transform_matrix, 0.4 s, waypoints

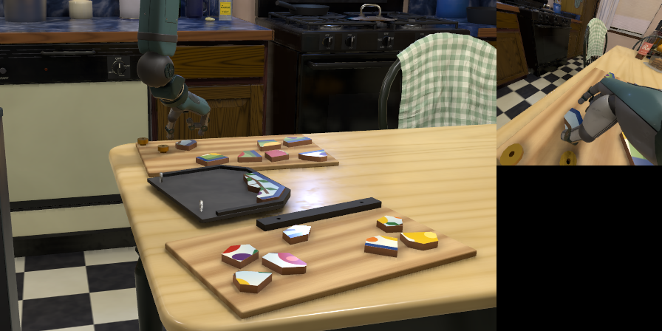R 279 435 794, -22 43 -88, 89 45 0, 42, tips 15 8 125, 15 86 125, 6 44 74. Base. Camera 409 -1138 1198, 1 96 -29, 100 0 2
matrix: -0.395 0.893 -0.216 0.279 0.782 0.450 0.431 0.435 0.482 0.002 -0.876 0.794; gripper: 0.042; thumb: 0.015 0.008 0.125; index: 0.015 0.086 0.125; middle: 0.006 0.044 0.074
base: 0.000 0.000 0.000

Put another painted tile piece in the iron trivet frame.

matrix: -0.395 0.893 -0.216 0.279 0.782 0.450 0.431 0.434 0.482 0.002 -0.876 0.772; gripper: 0.037; thumb: 0.015 0.011 0.125; index: 0.015 0.082 0.125; middle: 0.006 0.044 0.073
